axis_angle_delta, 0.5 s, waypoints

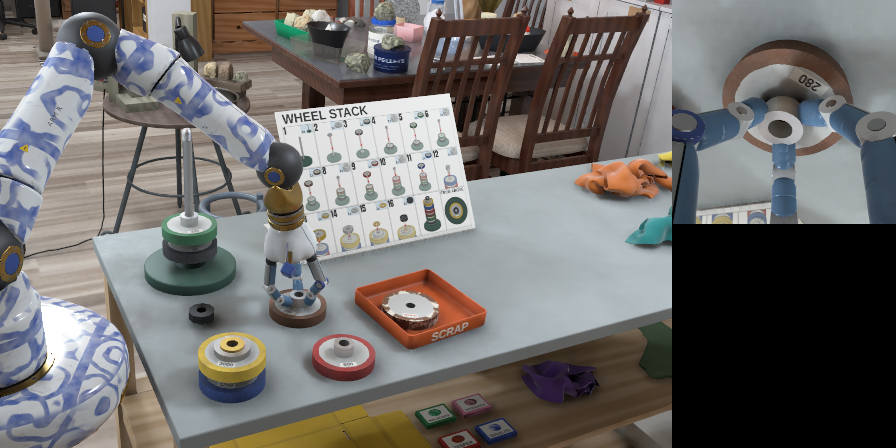R 475 260 35, 15 9 -98, -86 50 -8, 24, tips 0 -22 146, 16 10 145, -17 10 146. Base. Camera 477 -881 732, 4 90 -44, 100 -2 6

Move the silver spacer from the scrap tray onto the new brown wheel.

position: 0.0 0.0 -0.2; gripper: 3.3; thumb: 0.0 -0.6 0.0; index: 0.5 0.3 0.1; middle: -0.5 0.3 0.0
base: 0.0 0.0 0.0
